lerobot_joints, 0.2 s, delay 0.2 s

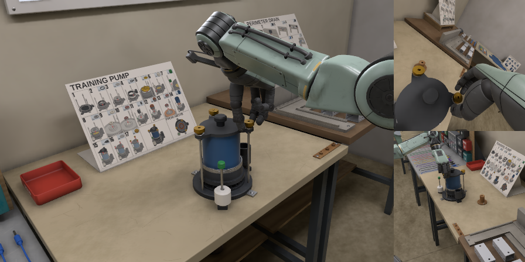R joints -11 29 77 -38 -104 83, 674 -7 202, 0 0 -100, 14 -99 0, 38, tips 19 27 149, 31 84 150, 8 85 150, -13 49 79. Torso joints 820. Base. Camera 101 508 516, 78 -48 -40, -55 -83 -6
{"j1.pos": -11.4, "j2.pos": 28.8, "j3.pos": 76.8, "j4.pos": -38.4, "j5.pos": -104.1, "j6.pos": 83.0, "grip.pos": 33, "thumb_x.pos": 18.9, "thumb_y.pos": 27.5, "thumb_z.pos": 148.7, "index_x.pos": 30.6, "index_y.pos": 84.4, "index_z.pos": 150.2, "middle_x.pos": 8.2, "middle_y.pos": 84.7, "middle_z.pos": 149.9, "ring_x.pos": -13.4, "ring_y.pos": 48.6, "ring_z.pos": 79.4, "t1.pos": 820.0, "forward.pos": 0.0, "left.pos": 0.0, "turn_left.pos": 0.0}

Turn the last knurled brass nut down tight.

{"j1.pos": -10.2, "j2.pos": 23.1, "j3.pos": 86.0, "j4.pos": -35.5, "j5.pos": -95.8, "j6.pos": 66.1, "grip.pos": 26, "thumb_x.pos": 19.3, "thumb_y.pos": 32.5, "thumb_z.pos": 148.7, "index_x.pos": 30.6, "index_y.pos": 78.4, "index_z.pos": 150.2, "middle_x.pos": 8.2, "middle_y.pos": 79.8, "middle_z.pos": 149.9, "ring_x.pos": -13.9, "ring_y.pos": 48.1, "ring_z.pos": 79.4, "t1.pos": 820.0, "forward.pos": 0.2, "left.pos": 0.0, "turn_left.pos": 0.0}
